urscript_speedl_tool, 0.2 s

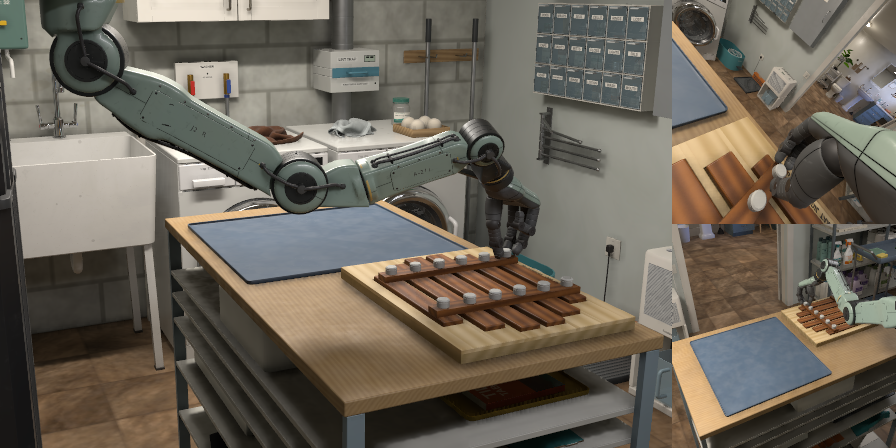R 342 501 1639, 0 100 0, 74 0 67, 23, tips 20 34 148, 31 76 150, 8 76 150, -13 51 67. Base. Camera 568, 0 27 96, 100 0 0

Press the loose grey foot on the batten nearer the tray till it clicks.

speedl(in_tool([0.000, 0.000, -0.005, 0.00, 0.00, 0.00]), a=5)
rq_move(201)
set_thumb([0.000, 0.000, 0.000])
set_index([0.000, 0.000, 0.000])
set_middle([0.000, 0.005, 0.000])
set_ring([0.000, -0.010, 0.031])
set_base([0.000, 0.000, 0.00])
